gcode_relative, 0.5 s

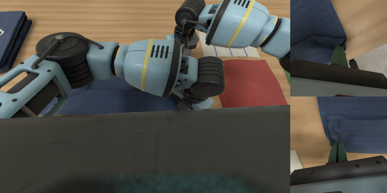R 551 -159 836, 1 -1 -100, -17 99 -2, 2. L 323 -151 838, 1 0 -100, -71 -70 -1, 0. Base. Head -3 66. Camera 167 -3 1301, 41 -2 -91, -5 -100 0

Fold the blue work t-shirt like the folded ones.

T1 G91 G1 X0.0 Y0.0 Z0.0 A0.0 B0.0 C0.0 S0.0
T2 G91 G1 X-0.2 Y-0.1 Z16.1 A-0.2 B0.0 C0.4 S40.0
